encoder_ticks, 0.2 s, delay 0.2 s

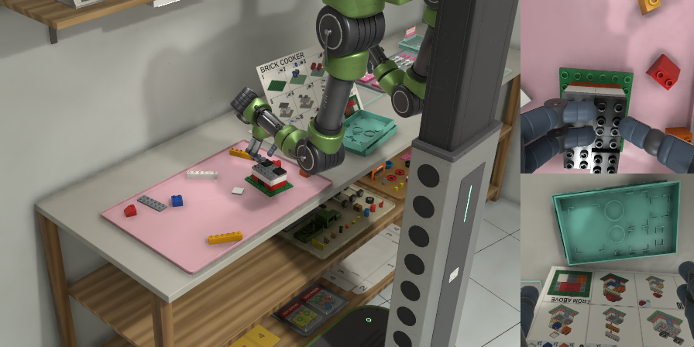R joints 16 6 115 -38 -102 -126, 463 -400 997, 0 0 -100, -9 100 0, 126, tips 0 -75 146, 12 74 147, -12 74 147. L joints -13 6 90 42 -92 96, 485 49 855, 1 -4 -100, -16 -99 4, 18, tips 0 18 128, 12 -17 130, -12 -17 130. Torso joints 701. Base. Camera -833 1528 2034, 57 -63 -53, -74 -68 1
2231,2120,3359,1617,892,617,126,0,-75,146,12,74,147,-12,74,147,1904,2119,3077,2526,1003,3143,18,0,18,128,12,-17,130,-12,-17,130,701,0,0,2048

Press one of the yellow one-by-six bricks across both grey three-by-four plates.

2230,2120,3358,1617,892,617,126,0,-75,146,12,74,147,-12,74,147,1886,2250,2905,2492,1147,3267,23,0,21,129,12,-20,130,-12,-19,130,701,0,0,2048
